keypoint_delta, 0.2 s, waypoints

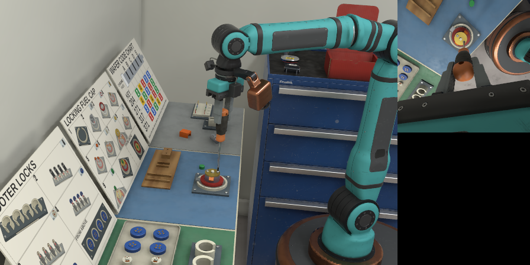R 101 597 1431, -2 100 1, 68 1 73, 31. Camera 1627, 2 41 91, 100 -5 0

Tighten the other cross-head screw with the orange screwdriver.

R498502499496500530508500472
